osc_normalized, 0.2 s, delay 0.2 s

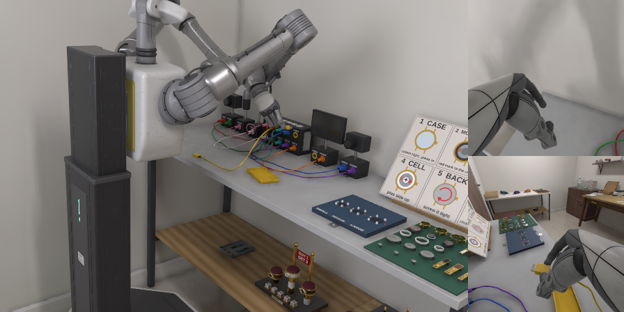R 515 -165 188, 42 -39 -82, -67 -74 1, 5, tips 17 36 122, 19 66 123, 7 49 68, -11 46 61. L 453 322 193, 44 37 -82, 65 -76 1, 17, tips 16 -28 123, 17 -74 124, 7 -47 80, -11 -43 71. Base. Camera -717 -1392 655, 60 73 -32, 78 -62 6

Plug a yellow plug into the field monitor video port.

[0.164, 0.066, -0.026, -0.008, 0.016, 0.229, 1.00, 0.000, 0.000, 0.000, 0.000, 0.000, 0.000, 0.000, 0.000, 0.000, 0.000, 0.000, 0.000, 0.000, 0.000, 0.000, 0.000, 0.000, 0.000, 0.69, 0.000, 0.000, 0.000, 0.000, 0.000, 0.000, 0.000, 0.000, 0.000, 0.000, 0.000, 0.000, 0.000, 0.000, 0.000]
